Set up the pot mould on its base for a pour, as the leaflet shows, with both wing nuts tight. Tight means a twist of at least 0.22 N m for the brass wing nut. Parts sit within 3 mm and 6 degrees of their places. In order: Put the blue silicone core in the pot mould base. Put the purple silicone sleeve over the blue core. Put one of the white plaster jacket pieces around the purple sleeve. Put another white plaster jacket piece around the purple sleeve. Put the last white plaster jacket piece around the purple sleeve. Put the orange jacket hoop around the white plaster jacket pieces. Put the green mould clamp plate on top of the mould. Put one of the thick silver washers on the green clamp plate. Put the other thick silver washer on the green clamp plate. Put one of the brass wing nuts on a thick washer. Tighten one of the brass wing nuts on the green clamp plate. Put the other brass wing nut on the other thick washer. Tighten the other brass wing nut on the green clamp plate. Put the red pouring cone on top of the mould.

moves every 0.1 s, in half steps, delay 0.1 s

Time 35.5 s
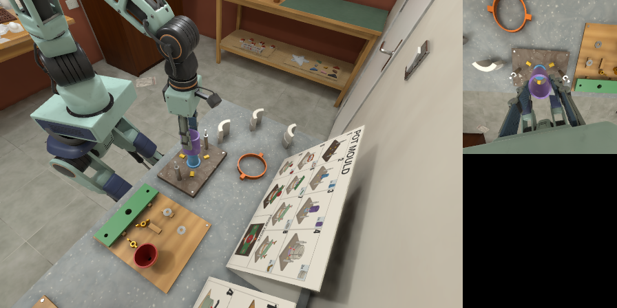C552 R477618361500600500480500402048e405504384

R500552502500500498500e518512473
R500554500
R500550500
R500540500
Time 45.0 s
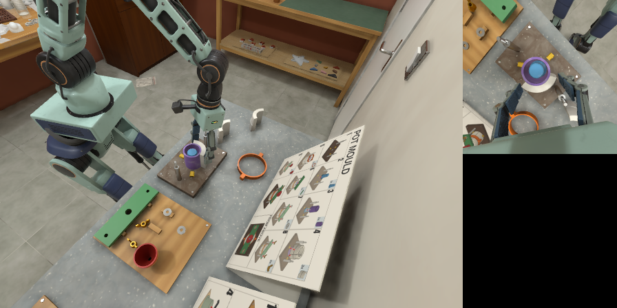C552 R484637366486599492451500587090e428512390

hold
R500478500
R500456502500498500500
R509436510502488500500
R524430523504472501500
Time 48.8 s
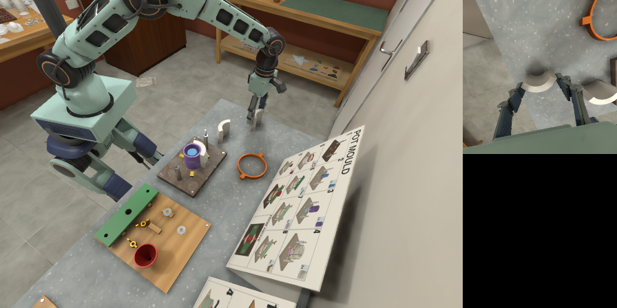C552 R534642416500600500445499417078e457536393

hold
R500480498
R497456497
R485426489
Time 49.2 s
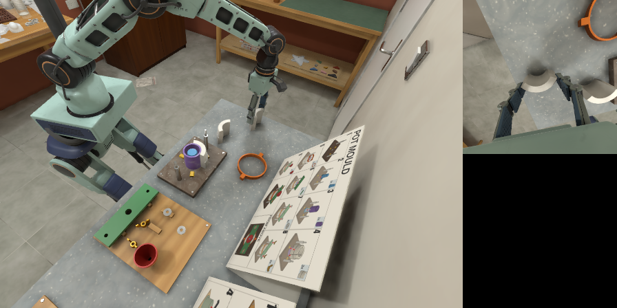C552 R534639416500600499445499417078e456536393

R469410477
R451406463
R436416452500498502500e427436471
R424428443500498502500
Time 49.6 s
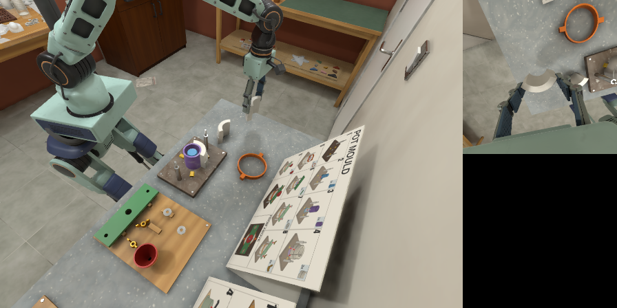C552 R526620410501600500445500416078e446525391

R418438436500498502500
R413450433500498502500
R409460432499498502500
R406470431499498502500
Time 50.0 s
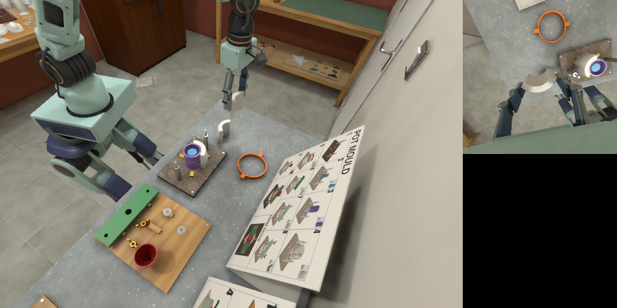C552 R508608396501600500446501416078e426511387

R406476429500496502500
R410486428
R416498428
R436512425499498502500
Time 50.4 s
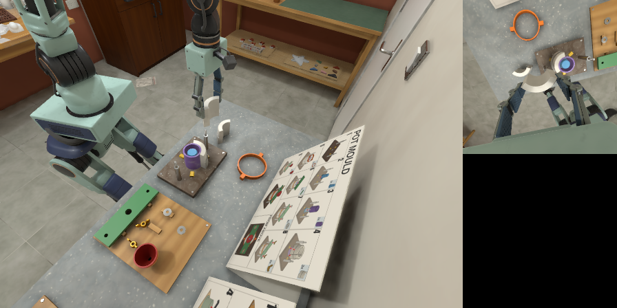C552 R490604383501600500448501415078e407503391

R450524426
R448538441499498502500
R439548464
R445544487
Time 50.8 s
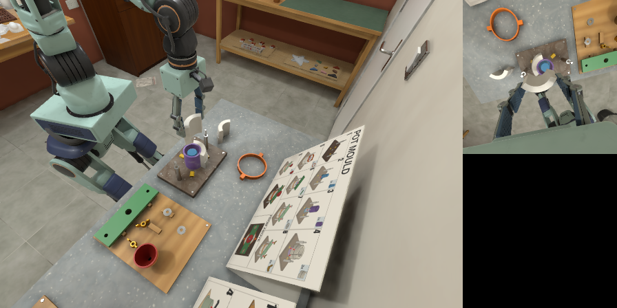C552 R475610367500600500449500414078e401501392

R461532501
R481518505
hold
hold
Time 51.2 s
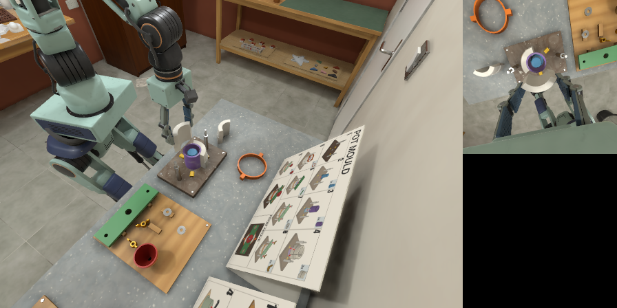C552 R468617367500600499449499414078e398501394

hold
R501512498500498502500
R503526495
R503540497
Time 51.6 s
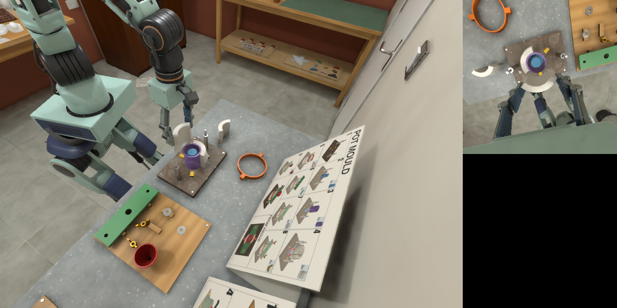C552 R469618367499600499450499413078e399501393

R502548500
R500552502
R500550500
R502542500
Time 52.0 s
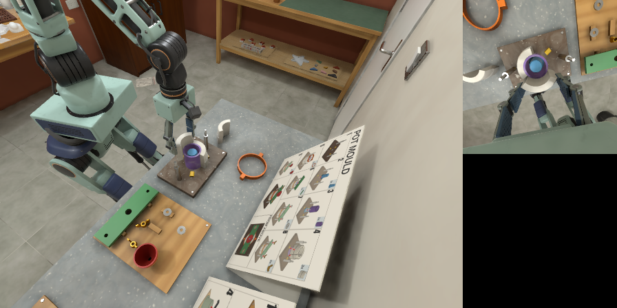C552 R469629366499600500450499413078e404503388

R503532497
R504524499
R502518500
R500510500
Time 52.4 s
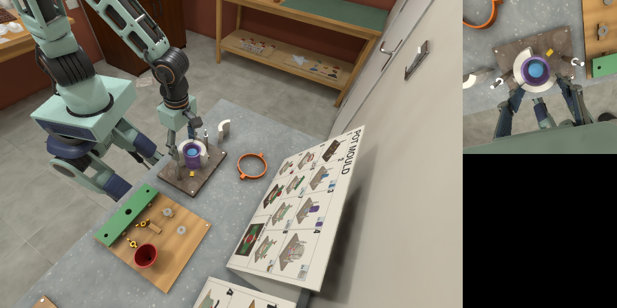C552 R470636366499600499450499413078e409505383

hold
hold
R500500500502500500512
hold
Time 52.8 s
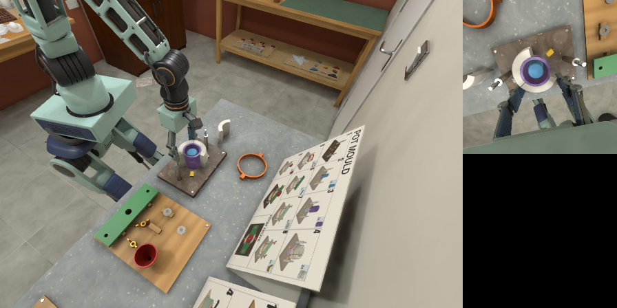C552 R470637366499600500450499413078e410505383

hold
hold
hold
hold
R500482500
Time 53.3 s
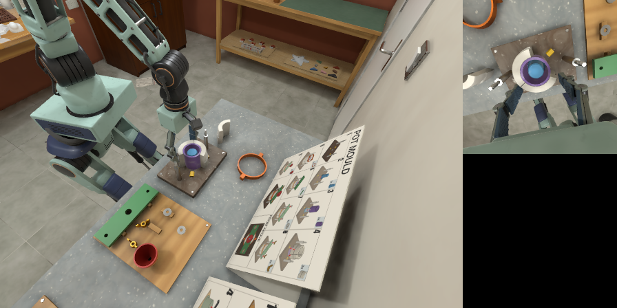C552 R470637366500600500450500413090e410505383

R500462500
R506446507
R517438516
R536438536
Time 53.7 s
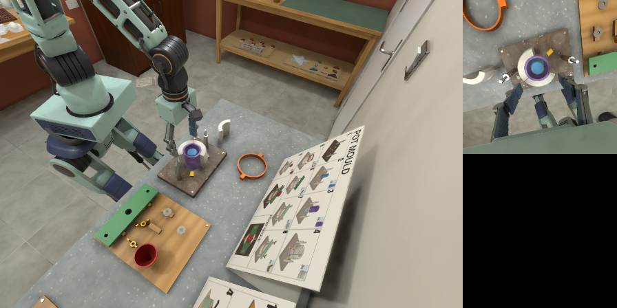C552 R470630366500600500450500413090e406503386

R556446558498500500504
R570460573e522506499
R573474578500498500505
R575494578
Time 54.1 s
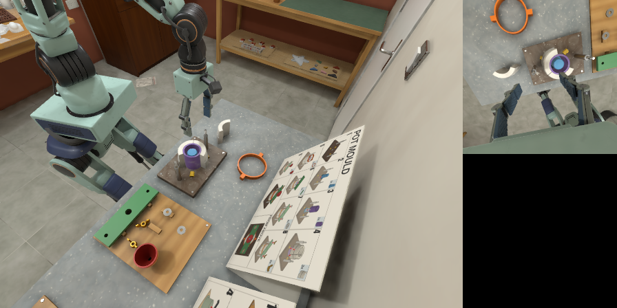C552 R483617380500600499450499413096e406503389

R575514578
R564542564
R545560548
R525558527
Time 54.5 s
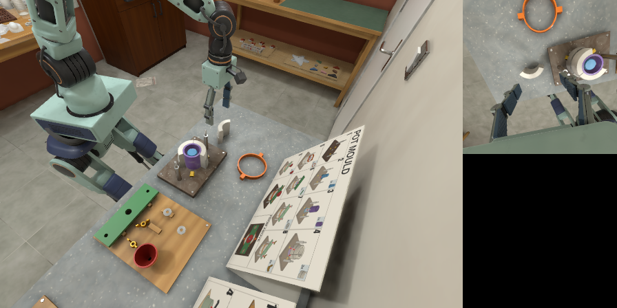C552 R498623395499600499451499413096e420508387

R509546510
R500526502
hold
hold
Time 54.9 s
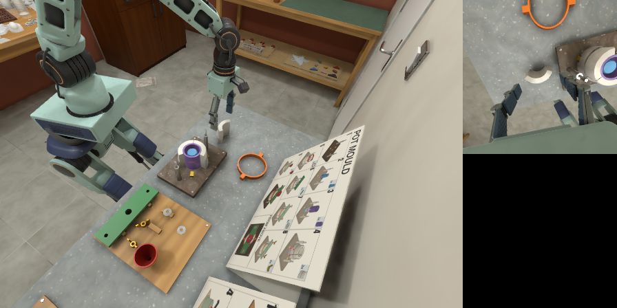C552 R500631398499600500451499413096e428512386

hold
hold
hold
R504512499
R504524499500502500500
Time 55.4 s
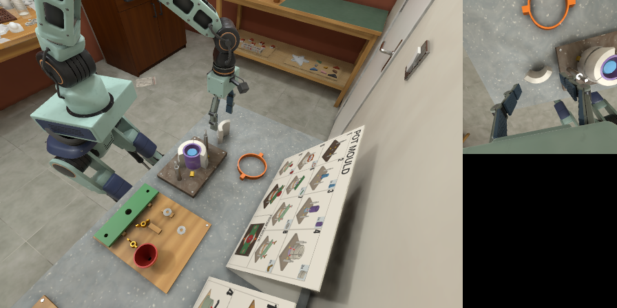C552 R500631398500600500451500413096e428512386

R504534501
R502536501
R500534500
R500528500501500498479
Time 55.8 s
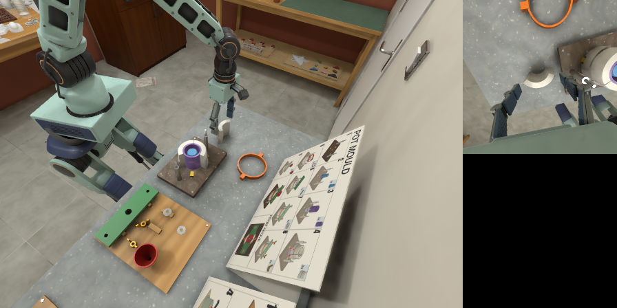C552 R501637398500600500450500413096e432515385

R500518500
R500508498500500500500
hold
R500500500500500500494
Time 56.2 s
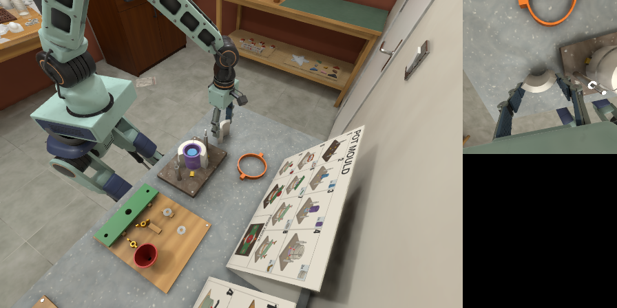C552 R501641398500600500450501413078e433516384

hold
hold
R500482500
R500460498500498500500
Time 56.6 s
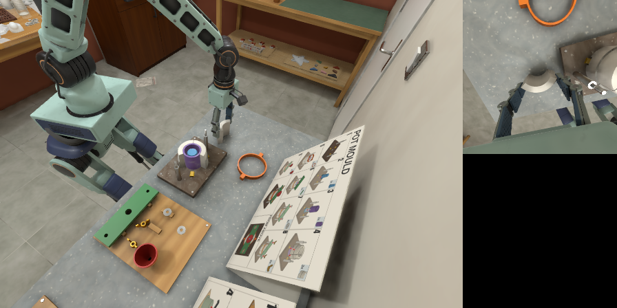C552 R501641398501600500450501413078e433516384

R496430493500490500500
R492408485500480500500
R485398473500462502500
R479402458499446502500e440474492
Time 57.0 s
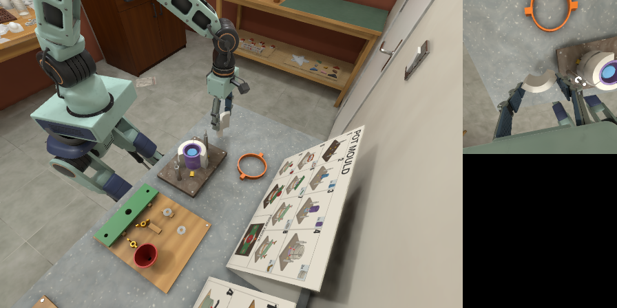C552 R500631397501600500455501411078e425511386

R475422449499434502500
R471440443500426502500
R471456441500424502500
R471466441500424502500
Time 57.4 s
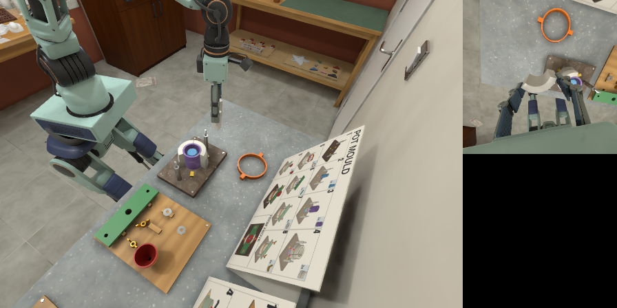C552 R495611387501600500496500400078e413506384

R469478444500424502500
R471486443498424500500
R469494442498424500500
R469500442500424502500
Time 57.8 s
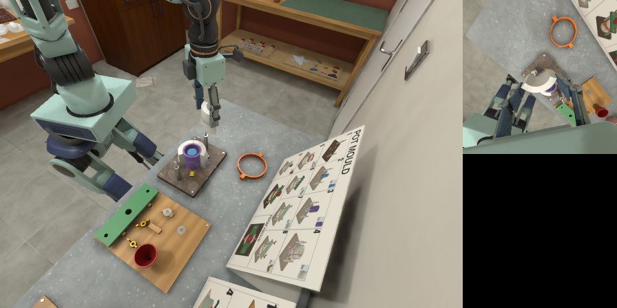C552 R488605373500600500558500418078e406504384

R469508442500424502500e482502478
R471518443500424500500
R472530445500426500500
R475540451500434500500
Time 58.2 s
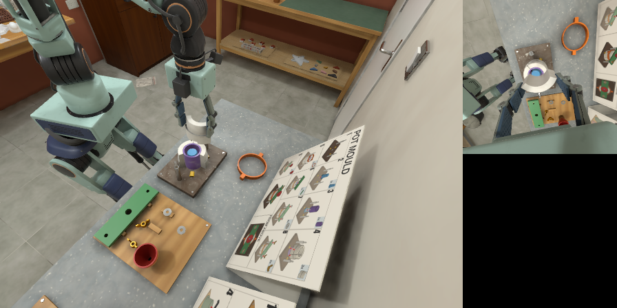C552 R481606360500600500593500463078e402504380

R481544466498454500500
R489538482498476500500
R497522495498490500500
hold
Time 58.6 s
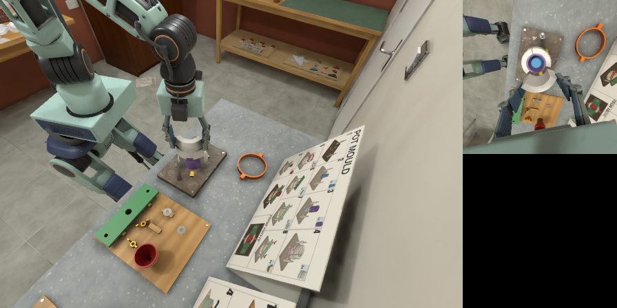C552 R477615352500600500600500498078e401506373

hold
hold
hold
R498512500502500500500
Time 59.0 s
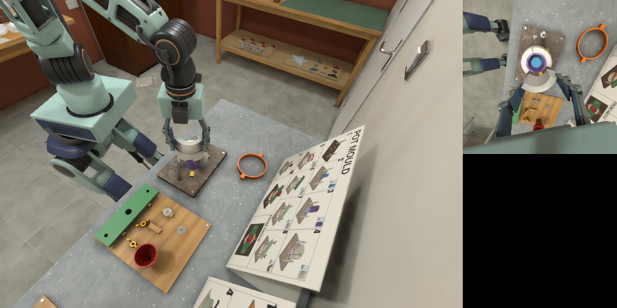C552 R477616352500600500600500500078e402506373

R498528500
R498542500
R500548502501500498500
R500550502
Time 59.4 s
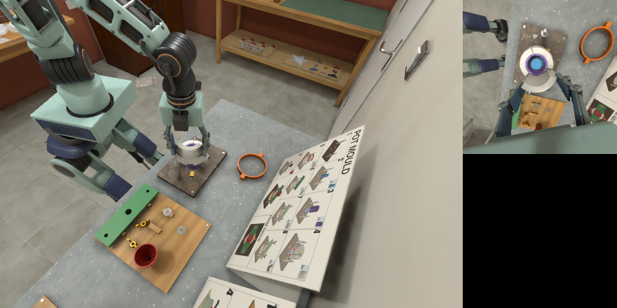C552 R477623352500600501600500500078e403508370

R500548500
R500542502
R499532504
R499524504
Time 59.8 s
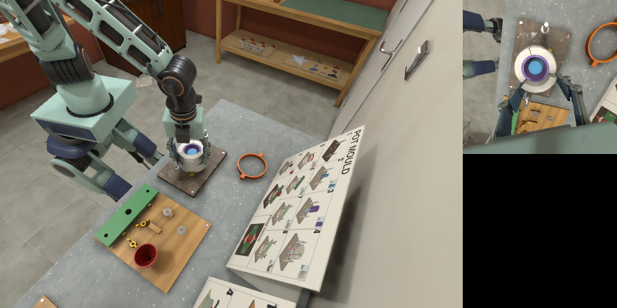C552 R477633353501600501600499499078e407511366

R499518504
R499512502
hold
hold
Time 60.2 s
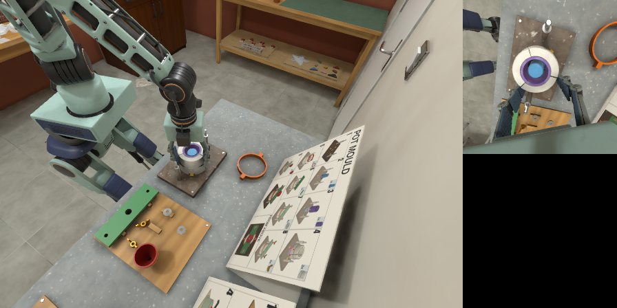C552 R477637353501600501600499499078e408512364

R500500500500500500512
hold
hold
hold
hold
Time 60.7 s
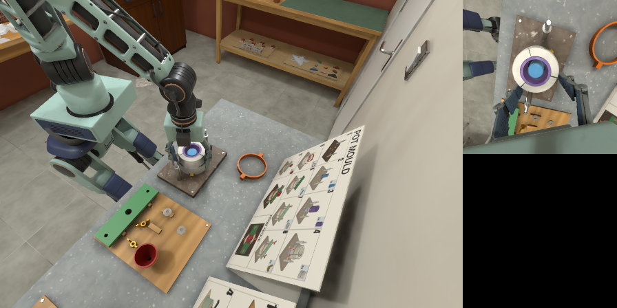C552 R477637353501600501600499500090e409512364

hold
R500478500
R502458501
R513450503
R532454504500500500510
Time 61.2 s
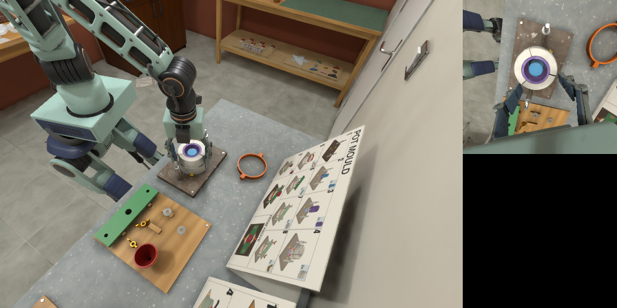C552 R477632353501600501600499500090e407510366

R568466510
R599482516499498502521
R615500521
R621510523498498500511e590558473
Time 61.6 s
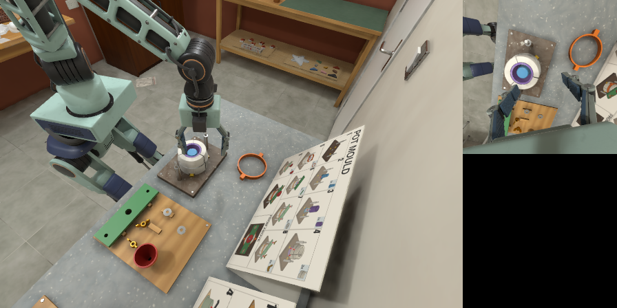C552 R487625355501600501600499500105e413513365

R617522522
R615536521
R601556518
R580570513
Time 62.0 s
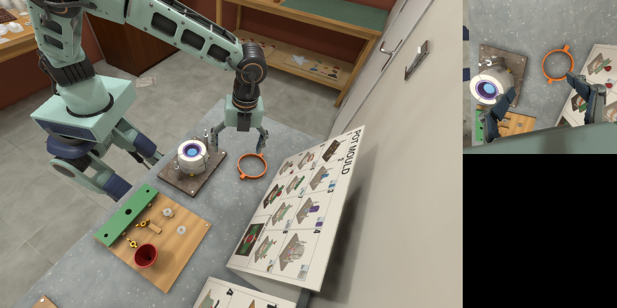C552 R516629360499600500600501501122e435528361

R549566506
R521550503
R506528500
hold
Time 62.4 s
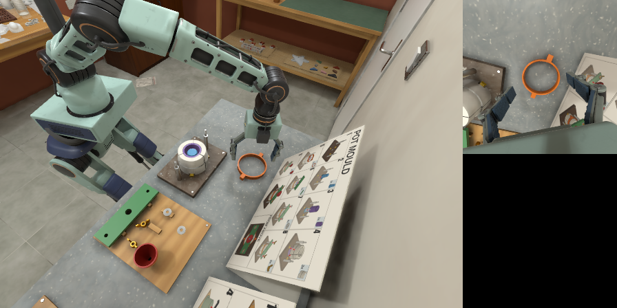C552 R528643362499600500600501501121e447540361

hold
hold
hold
R501516498500502500500
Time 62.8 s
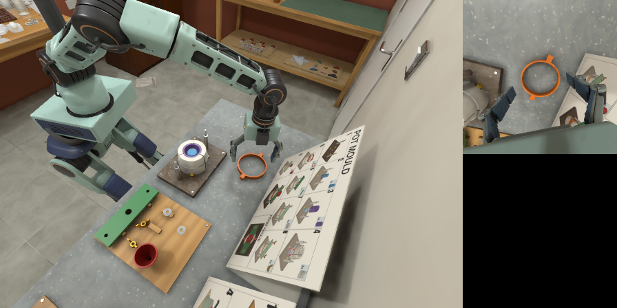C552 R528644362500600500600500501121e447540361

R501532498500506498500
R502538500
R500534500500502500477
R500524500
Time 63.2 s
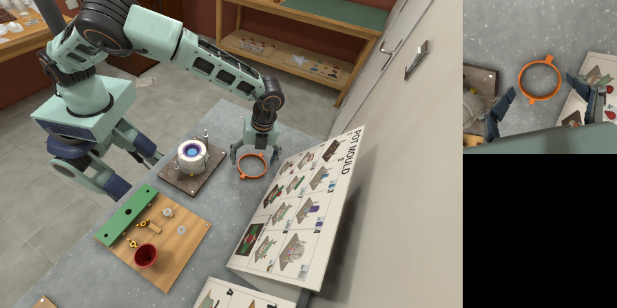C552 R528649362500600500600500498122e448542360

hold
R500502500
hold
hold
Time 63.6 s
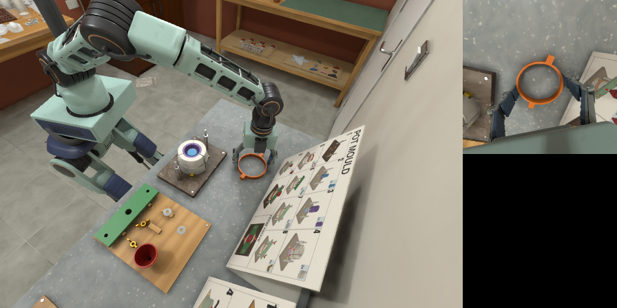C552 R528652362500600500600500498103e449544360

hold
R500500500500500500493
R500500500500500500504
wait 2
R500482500
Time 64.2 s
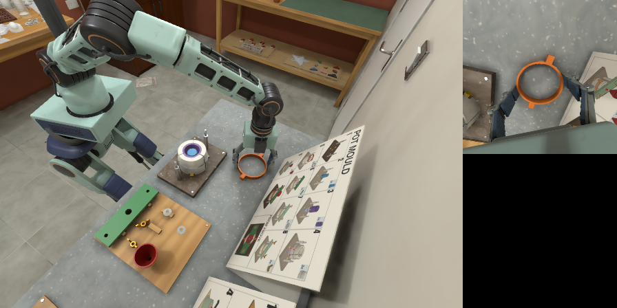C552 R528652362500600500600500498103e449544360

R496462501500502500500
R488434501500510500500
R475416500500520500500
R454410497500536500500
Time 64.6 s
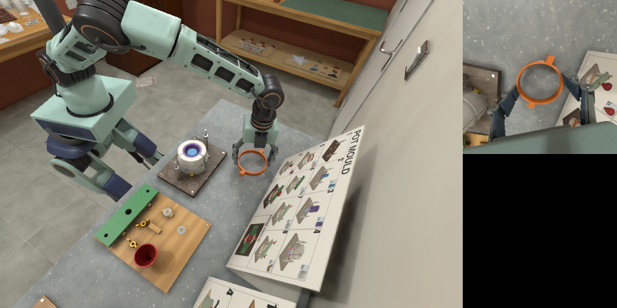C552 R527644362500600500600500495103e446539361

R435414498500550500500e434428515
R419428500500562502500
R411444500502570501500
R409458498502572501500
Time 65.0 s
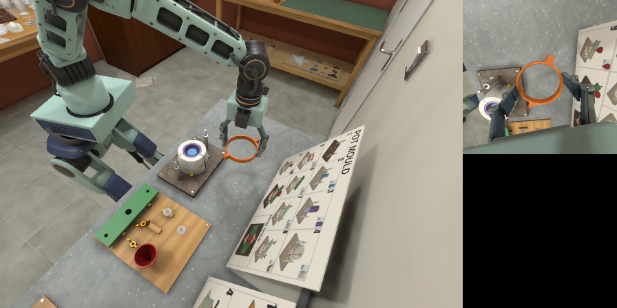C552 R514626362501600499592499460103e432523366

R405470499503574503500
R405484499501576504500
R407498499500574502500
R411518500500570502500
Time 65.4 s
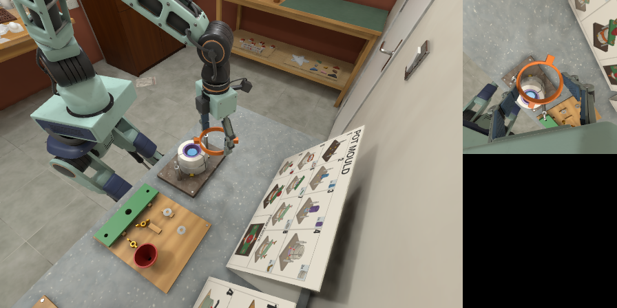C552 R494619362501600500557499418103e416510375

R421532499500562502500
R448538499500540502500
R475534498500518502500
R492522500500508502500
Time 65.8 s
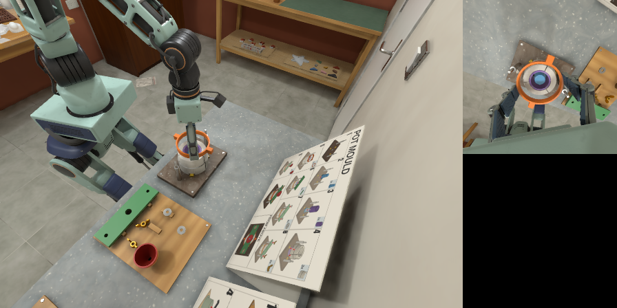C552 R478625362501600500516500401103e408505382

R498508500
R500500500
hold
hold
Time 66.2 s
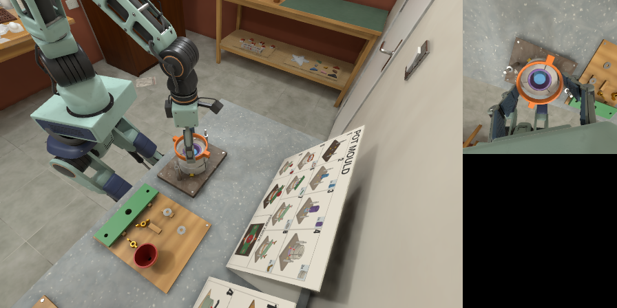C552 R477628362500600500512500401103e409506381

hold
R502510500502502500500
R502522500502504501500
R502526500
R500526500500502500500
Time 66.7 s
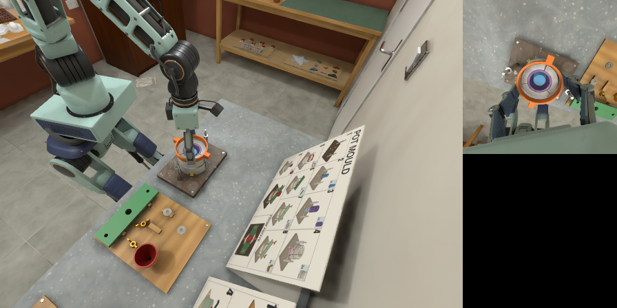C552 R477630362499600501510501401103e410507380

R500524500
R500524500
R500524500
R500522500
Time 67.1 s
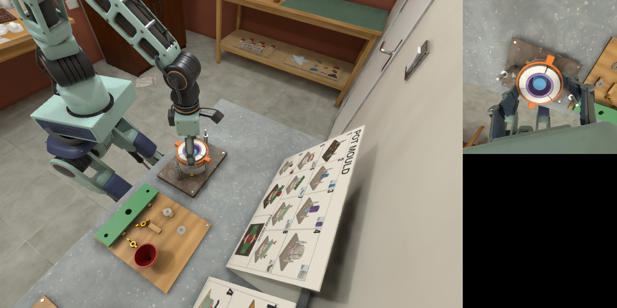C552 R477636362499600501510501400103e413508377

R500514500
hold
hold
hold
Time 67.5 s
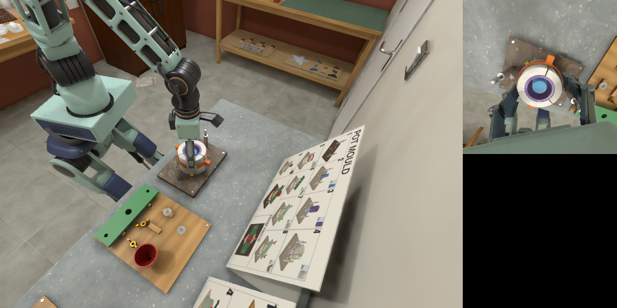C552 R477639362499600501510501400103e415509376

hold
R500502500500500500513
hold
hold
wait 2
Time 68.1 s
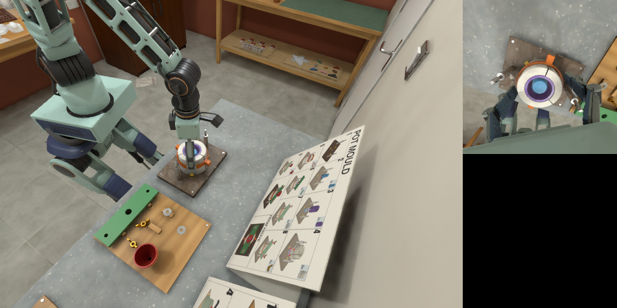C552 R477639362499600501510501400116e415509376

hold
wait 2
R500480500
R497460497500498500497
R480448478500486500500
